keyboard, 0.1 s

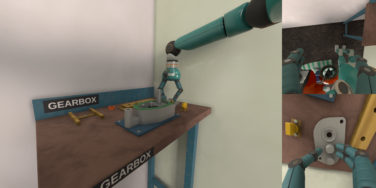R 145 113 563, -3 100 3, -86 -4 51, 35, tips 0 -26 145, 12 26 146, -12 25 147. L -425 -196 -54, 0 100 0, 82 0 57, 126, tips 0 75 145, 12 -74 147, -12 -74 147. Base. Head -34 10. Camera 149, 0 17 99, 100 0 0

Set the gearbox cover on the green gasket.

R> f3 x7 thumb 0 5 -2 index 0 -4 -1 middle 0 -4 -1
